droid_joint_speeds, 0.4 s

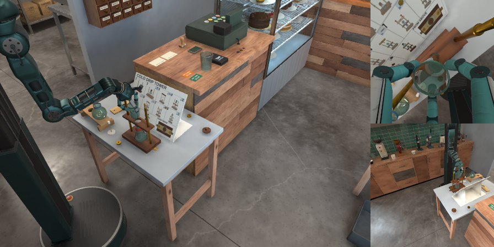R joints -9 -1 110 29 -63 136, 470 116 257, 25 8 -96, -64 -73 -23, 54, tips 0 -34 152, 31 18 152, -31 18 152. Torso joints 840. Base. Camera 423 -1113 1181, 20 72 -66, 96 -29 -3

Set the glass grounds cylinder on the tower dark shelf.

[-0.02, 0.05, -0.12, -0.04, 0.09, 0.03, 0.73, 0.000, 0.000, 0.000, 0.000, 0.000, 0.000, 0.004, 0.002, 0.002, 0.000, 0.000, 0.000, 0.000]
